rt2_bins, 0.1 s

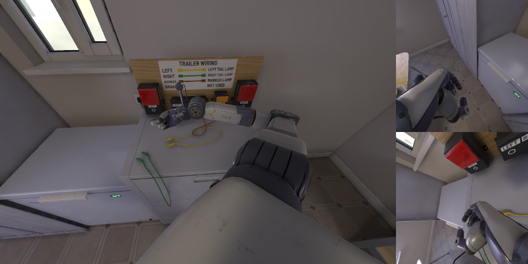R 521 -273 161, 39 91 -15, 71 -40 -58, 9, tips 18 29 107, 18 64 108, 6 44 74, -10 40 66, -21 39 59. L 473 348 173, 11 -38 -92, -81 -57 14, 10, tips 17 -29 107, 17 -65 108, 7 -44 74, -10 -40 66, -21 -39 60. Base. Head -53 46. Camera 99 -64 546, 42 -56 -72, -80 -60 0

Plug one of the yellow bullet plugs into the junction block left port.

0 125 119 111 95 126 136 229 128 128 128 128 128 128 128 128 128 128 128 128 128 128 128 128 128 128 128 128 128 228 128 128 128 128 128 128 128 128 128 128 128 128 128 128 128 128 128 128 128 128
